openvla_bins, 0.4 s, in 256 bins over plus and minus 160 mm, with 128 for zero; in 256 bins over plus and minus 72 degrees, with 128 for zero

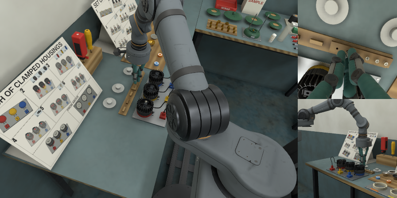R -62 -93 936, -11 62 78, -69 -61 39, 7. Base. Camera 1521, 10 -62 -78

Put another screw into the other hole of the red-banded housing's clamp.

138 112 77 128 128 128 10 128 128 128
